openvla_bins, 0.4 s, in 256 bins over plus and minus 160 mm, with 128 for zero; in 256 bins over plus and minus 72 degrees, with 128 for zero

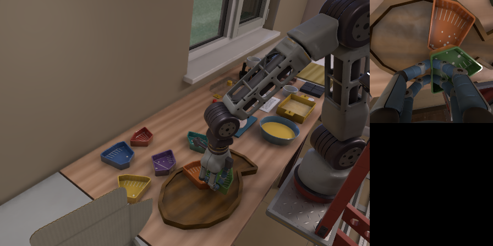R 91 186 892, -2 77 64, 66 -47 58, 0, tips 18 -7 145, 18 7 146, -18 7 146, -18 -7 146. Base. Camera 752, 8 -81 -58

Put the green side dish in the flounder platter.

143 132 129 126 140 137 0 128 128 128 128 128 128 128 128 128 128 128 128 128 128 128
